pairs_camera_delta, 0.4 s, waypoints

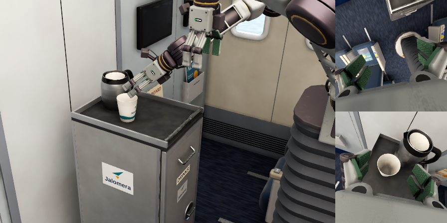R -113 -92 1369, -69 44 57, 40 -42 81, 96. L 92 -138 1046, -3 88 47, 48 -40 78, 112. Camera 1710, 3 -88 -47

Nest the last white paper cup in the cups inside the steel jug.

R: position x=-40 y=+27 z=+34 rotation rx=-0.3 ry=+0.8 rz=+0.2 | L: position x=+0 y=+0 z=+0 rotation rx=+0.0 ry=+0.0 rz=+0.1
